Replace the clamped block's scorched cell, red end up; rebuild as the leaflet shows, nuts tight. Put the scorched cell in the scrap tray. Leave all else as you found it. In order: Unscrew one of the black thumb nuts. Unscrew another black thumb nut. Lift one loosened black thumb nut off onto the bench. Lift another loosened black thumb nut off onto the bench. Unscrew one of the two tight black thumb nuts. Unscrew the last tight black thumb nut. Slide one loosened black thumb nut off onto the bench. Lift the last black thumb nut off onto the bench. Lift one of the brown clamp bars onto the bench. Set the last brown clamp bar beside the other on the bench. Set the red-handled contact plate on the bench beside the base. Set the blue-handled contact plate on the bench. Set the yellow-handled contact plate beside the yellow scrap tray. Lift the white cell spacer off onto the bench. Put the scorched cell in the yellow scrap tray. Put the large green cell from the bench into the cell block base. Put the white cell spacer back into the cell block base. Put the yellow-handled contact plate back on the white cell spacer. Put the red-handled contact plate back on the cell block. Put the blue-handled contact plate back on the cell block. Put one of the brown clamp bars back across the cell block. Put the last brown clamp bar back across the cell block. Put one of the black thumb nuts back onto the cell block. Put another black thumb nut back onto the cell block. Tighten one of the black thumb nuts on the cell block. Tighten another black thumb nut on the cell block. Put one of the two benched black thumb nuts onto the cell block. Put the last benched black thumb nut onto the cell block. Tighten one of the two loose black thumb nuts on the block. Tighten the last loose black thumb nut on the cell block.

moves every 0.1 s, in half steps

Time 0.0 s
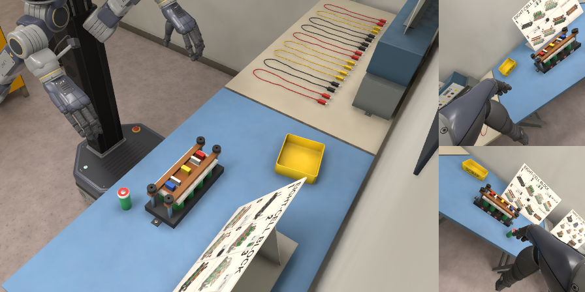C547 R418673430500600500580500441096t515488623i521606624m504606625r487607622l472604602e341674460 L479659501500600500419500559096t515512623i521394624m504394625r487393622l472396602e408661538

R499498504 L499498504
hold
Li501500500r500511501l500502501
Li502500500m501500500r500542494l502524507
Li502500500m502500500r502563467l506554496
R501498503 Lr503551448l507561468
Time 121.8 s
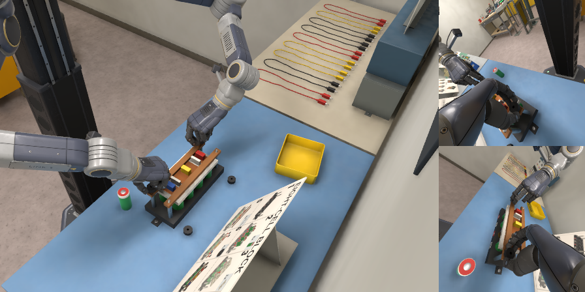C547 R468693391499600499572501570018t516529624i524562625m506562625r490542557l478542551e386609342 L498693436500600501587499550018t514470625i524437625m506438625r490459557l478459551e514626519

R497498503501422498500 L496498500498424499500t503486496m500504498r500498499
R497498503502412501500 L497498501498414499500t503484495i498507498e477498568
R499498502502410501500 L497498501500412500500t503483495m500504498
R499498502502414501500e582506509 L498498499500416500500e471514549
R499498502500418500500 L498496499498418499500i499508497m500505498e462540539
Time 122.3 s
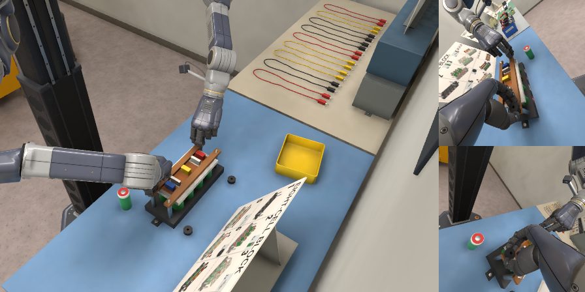C547 R467693391500600500499500600018t515530624i524562625m506563625r490542556l478542551e399619345 L498693437500600501525499597017t514470624i524437625m506438625r490457556l478459551e508627536

R499498502500418500500 L498496499498418499500
R497498501500416500500e585490523 L498496499499418497500e441578514
R497498501499414502500 L500498500501414498500
R497498501497406501500e590478534 L497498501501406498500
R497498501498398499500e592466539 L497500503501396498500
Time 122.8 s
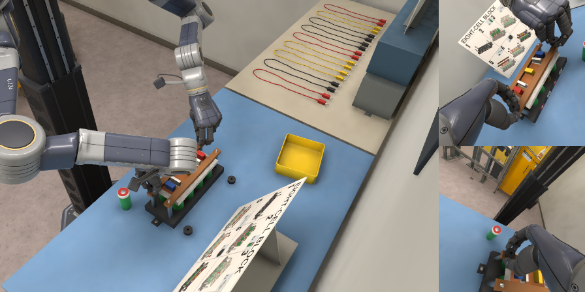C547 R467693391501600500424501565017t515530624i524561625m506563625r490542556l478542551e421616351 L498692437499600500445500583017t514470624i524437625m506438625r490457556l478459551e490650538

R497496501500392500500 L497496501501390498500
R497494501499396502500e566476542 L498494499501396496500
R498496499497432501500 L497500501503432497500
L494504504503474499500
R497500501500496500500 L496502505503494499500t503487496i498508498m500504499
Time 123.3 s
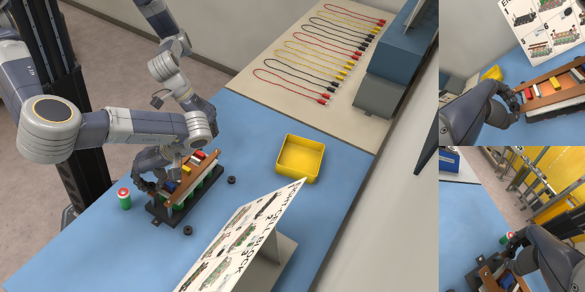C547 R467692391500600500401500510017t514530624i524561625m506563625r490542556l478542551e435610359 L498692436500600499406500535017t515469624i524437625m506438625r490457556l478459551e474667521

L499500504t503489497i499507498m500502499
hold
Rt502514496r500501500 Lt502489497i499508498m500503499
R497496501 L497496501
R497492501 L499492502500502500500
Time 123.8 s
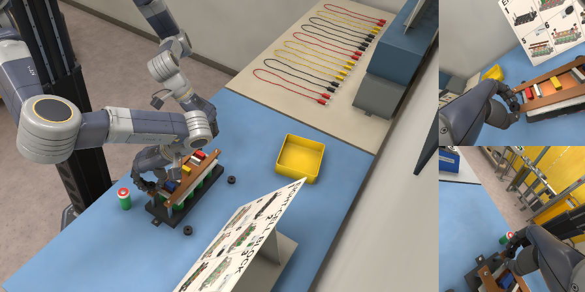C547 R467692391500600500401500510017t514530624i524561625m506563625r490543556l478542551e435610359 L498691436500600500406500535018t515469624i524436626m506437625r490457556l478459551e474667520

R493488506498506499500 L502488507500516500500
R486486514500512500500 L506488513500534500500
R478488524500520500500 L512490519500556500500
R470492534500528500500e480504486 L514494526500574500500
R464500540500534500500e473504481 L514496531500584500500t501487497i498509498m500504499
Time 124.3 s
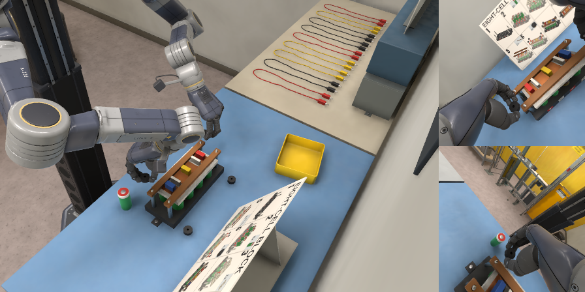C547 R462689397500600500404500528017t514530624i524561625m506563625r490543556l478542551e431610356 L501689441501600500434500575018t515469624i524436626m506437625r490457556l478459551e482657535

R461508541500538500500t503515496 L514498531501590503500t501486496i498510497m500505498
R465520536500534500500 L515500529499586502500t501485496
R473534526502526501500 L516500525497576501500
R478544519502520501500 L515506523499572502500
R484546513501514498500e490528503 L516516521500568500500t503485495
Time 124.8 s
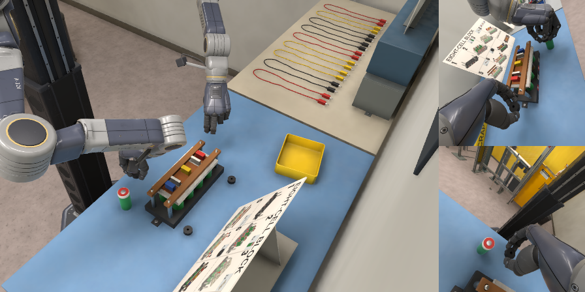C547 R455698405500600500415500552017t515530624i524562625m506563625r490543556l478542551e424617353 L505691448500600501503499600017t514469625i524436626m506438625r490457556l478459551e498628550

R488544508501508498500e498520506 L516530519498566499500
R492542505500504500500 L514540520499564502500
R492544505500504500500 L511556517499558502500
R494546504 L508576514498548499500e503546463
R496540500 L503578510498532499500e502540467
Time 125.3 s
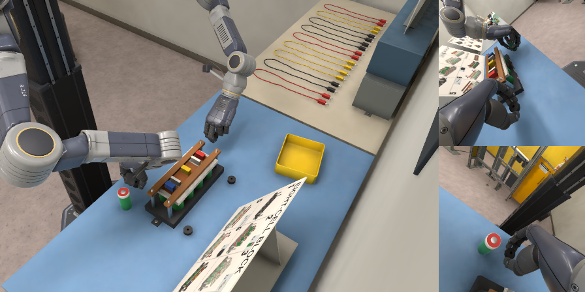C547 R453709406500600500417500556017t515530624i524562625m506563625r490543556l478542551e424623355 L509704453500600500550500587017t515469624i524436626m506438625r490457556l478459551e502630544

R497530501 L500562504500514500500
R497520501 L499538502t502488497m500504499
R498510499 L497516501501502498500t502490497i498508497m500503499
L497504501
R497500501 Li499508498
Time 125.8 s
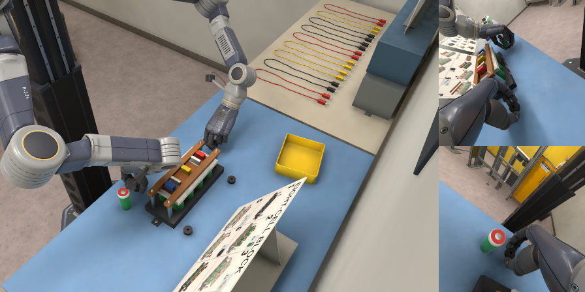C547 R453714406500600500417500555017t515530624i524562625m506563625r490543556l478542551e424626357 L509714453500600500556500583018t515470624i523436625m506438625r490457556l478459551e502635540

hold
hold
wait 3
R496498499 L496498499
hold
hold
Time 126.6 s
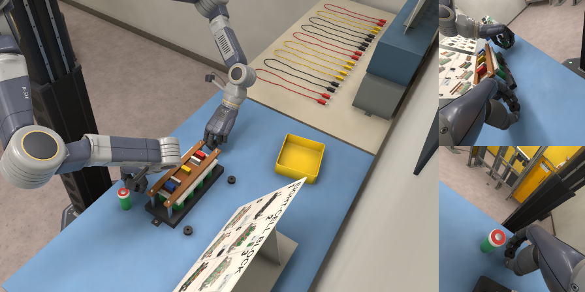C547 R453714406500600500417500555017t515530624i524562625m506563625r490543556l478542551e424626356 L509714453501600500556500583018t515469624i524436626m506438625r490457556l478459551e502635540

L498500499
R499512502 L498512499
R500524500 L499524502499500502500
R500520500 L499520502
L498508499
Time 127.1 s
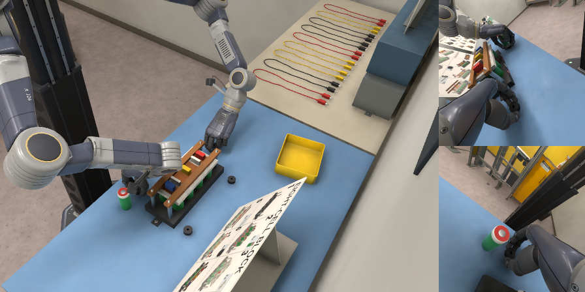C547 R454718406500600500417500555017t515530624i524562625m506563625r490543556l478542551e424629358 L509718453499600500556500583018t515470624i524437626m506438625r490457556l478459551e501637539

R497502501
Lt502487497i498508497
Lt502486496i498509497m500503499
Lt502484496i498510497m500504499
Rt501511497i498494498m500495498 Lt502488497i499507498m500503499
Rt500504499i499498499m500498499 Lt501496499i500502499m500501499
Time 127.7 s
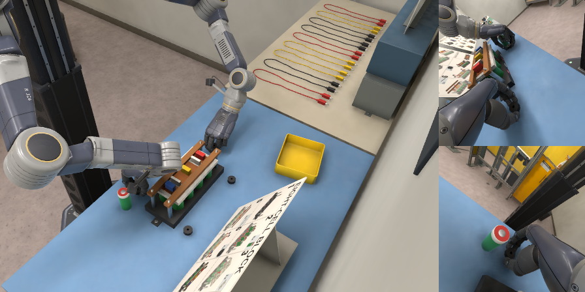C547 R454718406500600500417500555018t515530624i524562625m506563625r490543556l478542551e424629358 L509718453500600500556500583018t515470624i524437625m506438625r490457556l478459551e501638539

Rt500499500i500501500m500501500 Lt500501500i500499500m500499500
Rt500498500i501502500m500502500 Lt500502500i500498500m500498500
Rt500497500i500503500m500503500 Lt500503500i500497500m500496500
Rt500496500i500504500m500504500 Lt500504500i500496500m500495500
Rt500495500i500506500m500505500r500498503l500499503 Lt500504500i500496500m500495500r500502504l500501501
Rt500495500m500503500r500497504 Lt500504500r500501504l500502505
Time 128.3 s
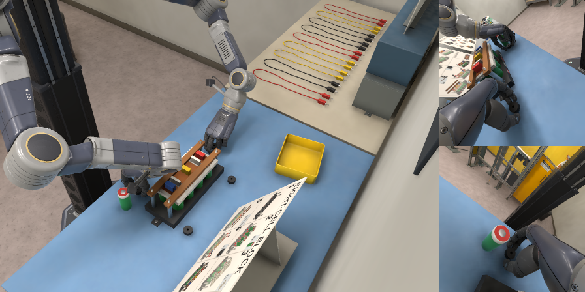C547 R454718406500600500417500555028t515525624i524567625m506568625r490543557l478541551e424629358 L509718453500600500556500583028t514475624i524432625m506432625r490458557l478459551e501638539

Rt500496500r500498506l501498506 Lr500502507l500501504
Rt500499500l500499503 Lt501501500m500499501l500501503
Rt500501500 Li499500500r500500503l500500502
Rt500502500r500500502l500500502 Lr500500502
Rr500500502 Lr500500502l501500502
R498494499i499500500r500500502 L497494501
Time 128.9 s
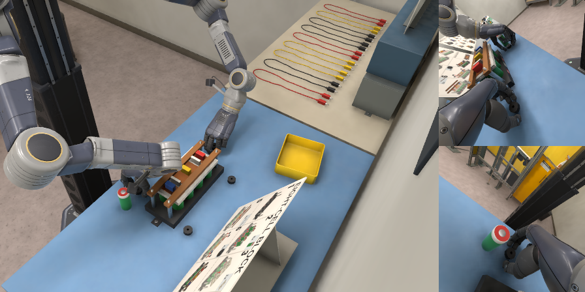C547 R454718406500600500417500555031t515523624i524570625m506570625r490540564l478539557e424629358 L509718453500600500556500583032t515477624i523431625m506430626r490459564l478460557e501638539

R498488499t500501500r500500502l500500502e503490497 L497488501r500500502l500500502
R497484501e502484494 L497484501l500500502
R497480501l501500501 L498480499
R497476501 L498466499
R498468499 L498448499500506500500e515470506
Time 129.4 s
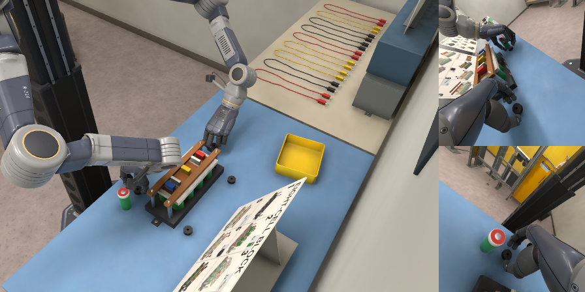C547 R454714406500600500417500555031t515524624i523570625m506570625r490540566l479539559e424626356 L509713453500600500556500583032t515477624i523431625m506430626r490459566l478461559e501635540

R501454498 L494422493500520500500e527458495
R501442496 L487404484500538500500e540448479
R505430491 L478412473500568500500e554456437
R512424485500502500500 L472432462500596500500e561462395
R526432471 L470462455500608500500e554472367
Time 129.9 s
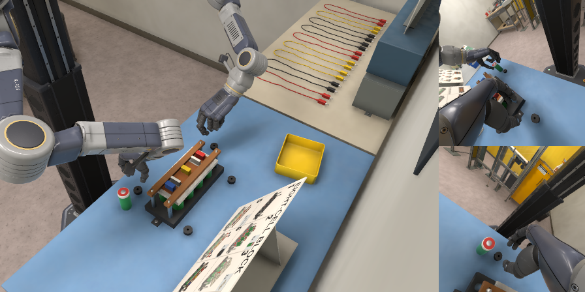C547 R455697404500600500417501556031t515524624i523570625m506570625r490540566l479539559e423616352 L505691448500600500589500545032t515477624i523431625m506430626r490459566l478461560e513623528

R539446459 L470486455500610500500e539478356
R544472457 L469498458500606500500e521484358
R541494460 L471502464500596500500e505488367
R531504469 L478504473500574500500e495490398
R520508480 L484506481501552498500
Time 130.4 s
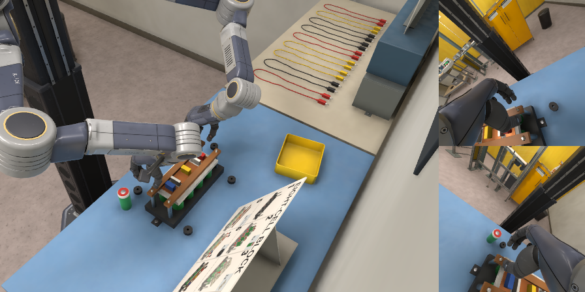C547 R466690393500600500417500556031t515524624i523570625m506570625r490540566l479539559e426612353 L498690437499600499590500456032t515477624i523431625m506430626r490459566l478461560e518618494

R510508491 L490506492501528498500
R503504499 L496504500500510500500
hold
R499500502 L499500502
hold
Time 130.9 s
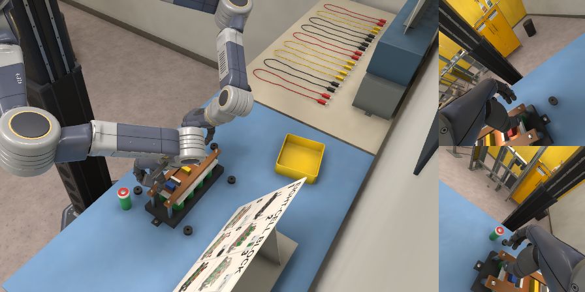C547 R468691392500600500417500556031t515524624i523570625m506570625r490540566l479539559e427613354 L497691436500600500583500445032t515477624i523431625m506430626r490459566l478461560e517618490

hold
R499510502 L498510499
R499520502 L497520501501500498500
R499524502 L499524502
R499520502 L499522502
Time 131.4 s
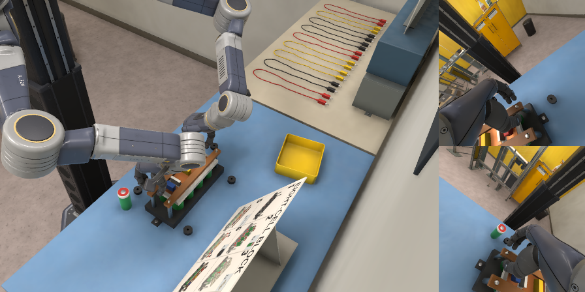C547 R468696392500600500417500556031t515524624i523570625m506570625r490540566l479539559e428615355 L497696435500600500583500445032t515477624i523431625m506430626r490459566l478461560e516620489

R497514501 L497516501
R497506501 L497508501
hold
R499500502
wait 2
Rt500504500i500496500m500496500 Lt500496500i500504500m500505500
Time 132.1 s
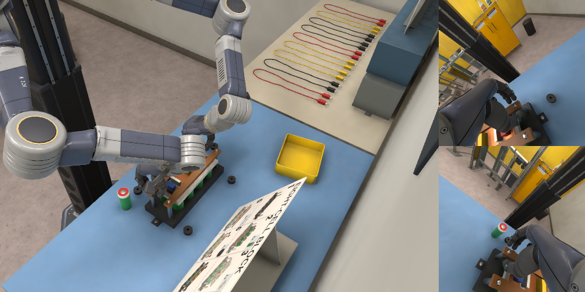C547 R468697392500600500417500556030t515524624i523570625m506570625r490540566l479539559e428617355 L497698435500600500583500445031t515477624i523431625m506430626r490459566l478461560e516622488

Ri500495500 Lt500495500i500505500m500506500
Rt500504500i500495500m500496500 Lt500495500i500505500m500506500
Rt500504500i500495500m500496500 Lt500495500i500505500m500501499
Rt500504500i500495500m500496500 Lt500496500i500505500
Rt500504500i500495500m500496500 Lt500496500i500505500
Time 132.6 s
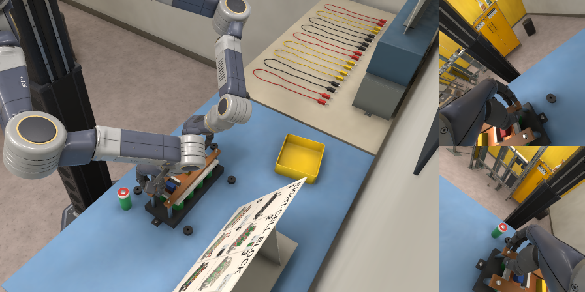C547 R468697392500600500417500556017t515531624i523562626m506563625r490540566l479539559e428617355 L497697435500600500583500445018t515469625i523438626m506435625r490459566l478461560e516622488

Rt500504500i500495500m500496500 Lt500496500
Rt500499500i500500499m500495500 Lt500496499i500503499m500502500r500500499
Rt500505499i500497499m500499500 Lt501488496i499506497m500506498r500500497l501500498
Rt501513496i499493498m499496498r500500498l500500498 Lt501481493i498510496m499509497
Rt502521493i498490497m499493496r500500497 Lt502480493i498511496m499508497r500500497l501500497
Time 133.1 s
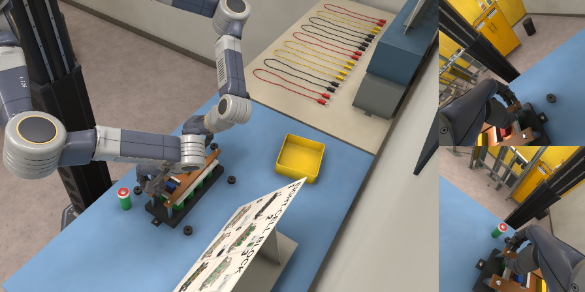C547 R468697392500600500417500556014t515532624i524560626m506561625r490540565l479539558e428617355 L497698435500600500583500445013t515466624i523439625m506438624r490459564l479461558e516622488

Rt502522492i498489496m499491495l500500497 Li498513496r500500497
Ri498488496m500490496r500500497 Ll500500498
Rm500490496r500500497l501501498 Lm500507497r500500497l500500498
Rl501501498 Lt502481493l500500498
Rr500500497l500501498 Lr500500497l500499498
hold
Rr500501497l500500498 Lr499499497l500499498
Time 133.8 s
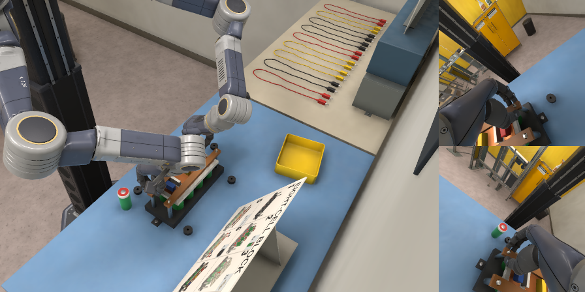C547 R468697392500600500417500556013t515533624i523560626m506560625r490540559l479541554e428617355 L497698435500600500583500445013t515466624i524439625m506438624r491460558l479460553e516622488

hold
Rl500501498
R497498501r499501498 Lr500499499l500499499
R497490501 L497490501
R497482501e503490499 L497482501
R497476501e501484496 L499476502r500498499l500500499
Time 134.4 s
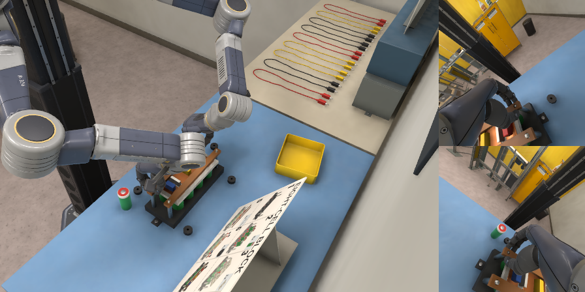C547 R468695392500600500417500556013t515533624i523560626m506560625r490542556l478542551e428616355 L497695435500600500583500445013t515466624i524439625m506438624r490458556l478458551e516621489

R495474502e500484496 L496472505e506484502
R482476513502500501500e490488492 L480476514e507486511
R463482525e481492487 L463482525e506492524
R444488537e472496483 L444490537e505502532
R431494547e468500484 L431496547e503508537
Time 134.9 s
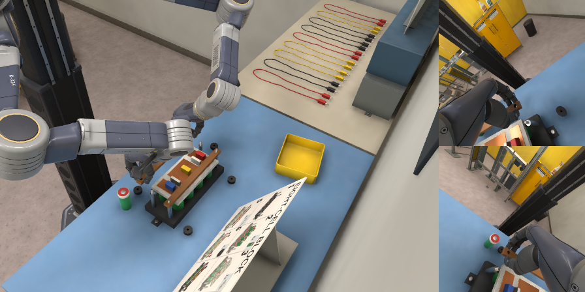C547 R459690398500600500417500556012t515533624i523560626m506560625r490542556l478542551e423612352 L488691441501600500583499445013t515466624i524439625m506438624r490457556l478458551e518618494

R425504551e469508486 L425506551e500514534
R426518549e474516490 L427518547e497520531
R438540541e482526497 L438540541e492528521
R451560533e490536505 L451562533e488536510
R468574522e498544512 L468574522e486540503
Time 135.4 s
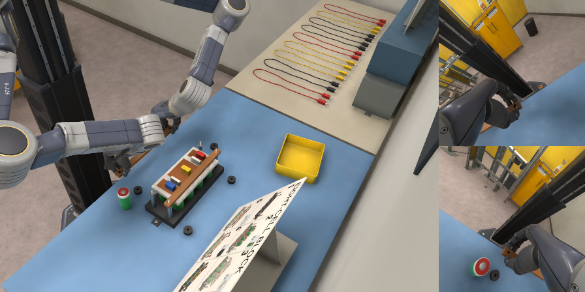C547 R443701409500600500417500556012t515533624i523560626m506560625r490542556l478542551e417618350 L472701452501600500583500445013t515466624i524439626m506438624r490456556l478458551e516625501

R480578514e501546515 L480578514e484540496
R489566507e503536514 L489566507
R495548502 L494548504
R497526501 L497526503
R499510502 L499510502500502500500
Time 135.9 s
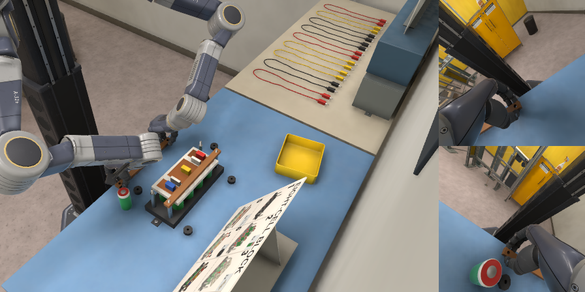C547 R441715410500600500417500556012t515533624i523560626m506560625r490542556l478542551e417626353 L470715454500600500583500445013t515466624i524439626m506438624r490457556l478458551e513633500

hold
R497500501
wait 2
R499512502498502499500 L499512502498500499500
R499524502 L499524502
R497518501 L499520502
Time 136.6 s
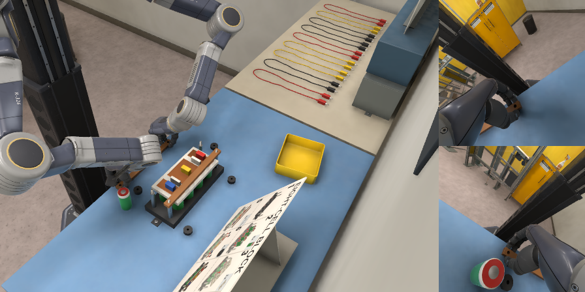C547 R441718410500600500418500557012t515533624i523560626m506560625r490542556l478542551e418628354 L470718454500600500583499444013t515466624i524439626m506438624r490456556l478458551e512634500

R497508501 L499508502
L499506502
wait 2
Rt501511497i499495498m500495498r500501500 Lt501490497i499506498m500503499
Rt500499500i500499500m500499500r500500499 Lt501500500i500501500m500501500
Rt500498500i500502500m500501500r500499500 Lt500502500i500498500m500498500
Rt500497500i500503500m500503500r500499500 Lt500503500i500497500m500497500
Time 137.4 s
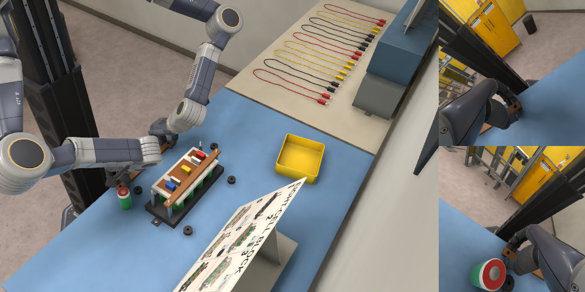C547 R441718411500600500418500557015t515530624i523560625m507561625r490542556l478542551e418629354 L470718454500600500583500444015t515468624i523439625m506438624r490456556l478458551e512635500

Rt500497500i500504500m500504500 Lt500503500i500495500m500496500
Rt500492500i500510500m500509500r500500502l500499501 Lt500507500i500491500m500494500r500501502l500501501
R500504500t500491500i500511500m500509500r500499503l500498504 Lt500509501i500490501m500495501r500504504l501502505
Rt500490500i500511500m500509500r500499507l500499503 Lt500510501i500490501r500501505l501501504
Rt500492501l501499506 Lt499510501i501492501r500501503l501502504
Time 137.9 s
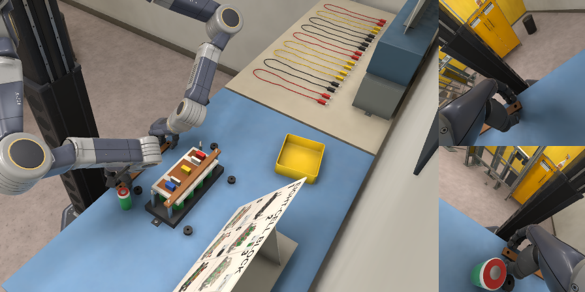C547 R441718410500600500418500557031t515524624i523570625m507570625r490540560l478540554e418629354 L470718454500600500583500444027t516473624i523432625m506432625r490459559l478460554e512635500

Ri501505501m499504501 Li501493501m500498501r500499504l501501504
Rt500502500i500502500m500501500r500500504l501499504 Lt499506501l500501504
Rt500511498i500496499m500495499r500500501l501500500 Lr500499503
R500498500t501520496i499491499m500491498r500501498l500500497 L500500500t500495499i500500501m500502499r500501503
R498488499t502521495i499490499m500490498r500500497l501500497 L500490500t501485497i499506499m500506498r500501500l501499498
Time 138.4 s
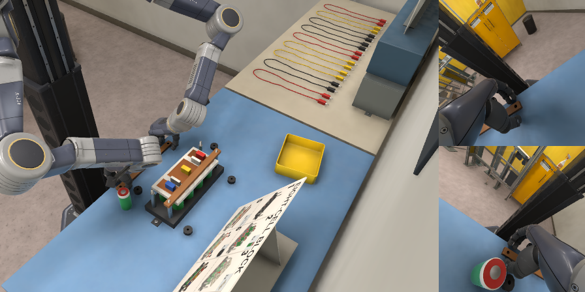C547 R441718410500600500418500557023t515531622i523569624m506568624r490540564l479539558e418629354 L470718454500600500583499444034t515478624i524428625m506431625r490459564l478461559e512635500

R500470500t501514496i499492499m500493498r500500497l501500497 L499472502t502477494i499511498m500510497r500500497
R500454500t499484503i501504501m500505502r500500502l500500502e502472490 L499454502t500503501i500501500m500497501r500501501l500500501e512476507
R506434496t498481505m500507503r500500502e503460486 L506434496r500500502l500500502e516464504
R517412489l500500503e502452484 L517414489e518456503
R537408475r500500502l500500502e507450488 L537408475r500500501e518452496
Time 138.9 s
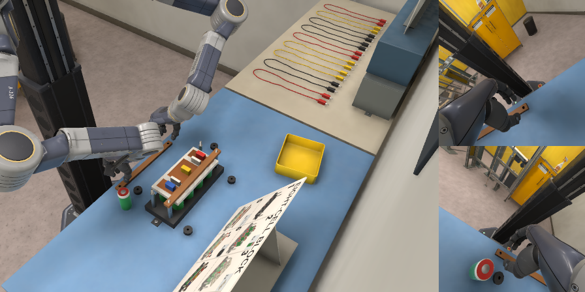C547 R443703409500600500418501557029t515525624i524569625m506569625r490540564l479539558e417620351 L472703452501600499583499444029t515475624i523431625m506431625r490459565l479461559e516627502

R563418457t500499500e517454496 L562416459e517452483
R585440444e532466506 L583440443e511460466
R597468436e544482519 L597468434e503474452
R600490433e552494528 L600488433e495484438
R595500435e558500534 L594498437500500500500e489488432
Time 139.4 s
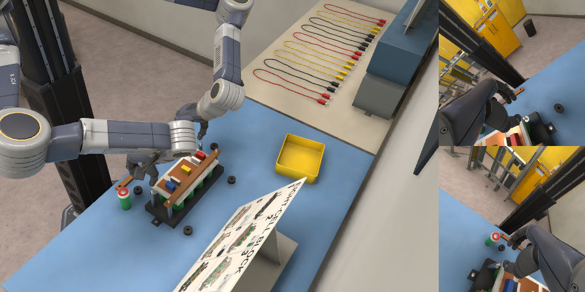C547 R466690393500600500418500557031t515524624i524570625m506570626r490540566l479539559e426612353 L495690437500600500583500444031t515476624i523431625m506431625r490460566l479461559e518618492

R577504448e552504537 L579504448e486494435
R557506462e543506533 L559506462e484498445
R534508477 L534508478
R512506490 L514506490
L503504499
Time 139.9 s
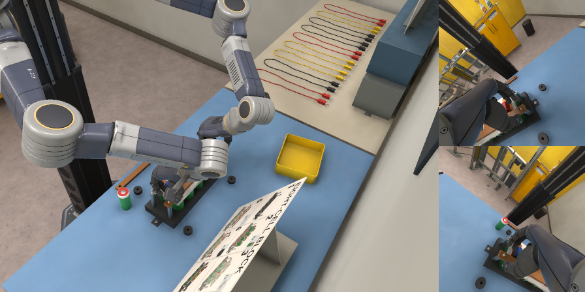C547 R480691384500600500418500557031t515524624i524570625m506570626r490540566l479539559e435613360 L509691428500600500583500444031t515476624i523431625m506431625r490460566l479461559e515617480

R497502501
R499500502
hold
hold
hold
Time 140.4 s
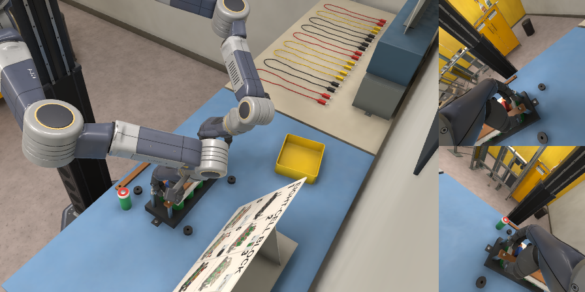C547 R480691384500600500418500557031t515524624i524570625m506570626r490540566l479539559e435613360 L509692428500600500583500444031t515476624i523431625m506431625r490460566l479461559e514617480

R499510504500498500500 L499508502
R499520504 L500518500
R499524504 L498524499500498500500
R499522502 L497522501
R497514501 L499514502500500500500
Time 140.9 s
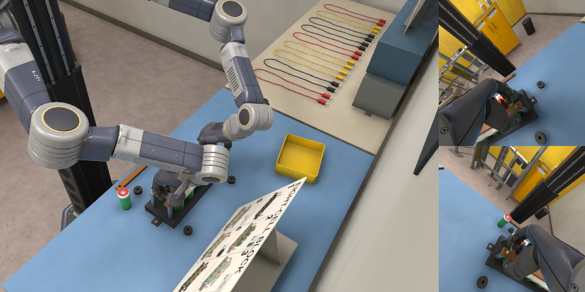C547 R480696384500600500417500556031t515524624i524570625m506570626r490540566l479539559e436616362 L509696427500600500583500445031t515476624i523431625m506431625r490460566l479461559e513620479

R497506501 L499506502
hold
hold
hold
R497500501t500504500i500496500m500494499 Lt500494500i500505500m500504500
R496500500
